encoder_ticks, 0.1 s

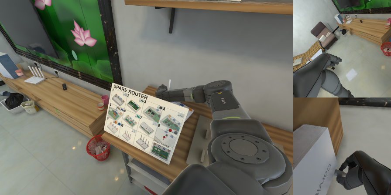R joints 64 63 -95 74 9 -57 44, 509 -627 61, -7 -82 -56, 100 -9 0, 6, tips 13 31 124, 17 58 124, 6 45 62, -10 43 56, -22 42 50. L joints 55 111 -19 125 101 -81 36, 296 418 425, 0 0 -100, -98 -17 0, 96, tips 15 12 123, 21 -106 124, 4 -106 125, -13 -107 122, -28 -104 102. Torso joints 319. Base. Head -39 40. Camera 67 -53 639, 58 -48 -66, -63 -77 1
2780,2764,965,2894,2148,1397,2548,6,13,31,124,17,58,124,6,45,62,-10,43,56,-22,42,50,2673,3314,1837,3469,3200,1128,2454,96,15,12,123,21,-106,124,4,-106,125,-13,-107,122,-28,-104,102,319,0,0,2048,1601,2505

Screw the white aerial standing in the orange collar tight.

2780,2741,970,2870,2166,1362,2548,0,21,63,110,21,32,111,6,45,62,-10,43,55,-21,42,50,2672,3313,1839,3468,3200,1127,2454,96,15,12,123,21,-106,124,4,-106,125,-13,-107,122,-28,-104,102,319,0,0,2048,1601,2504
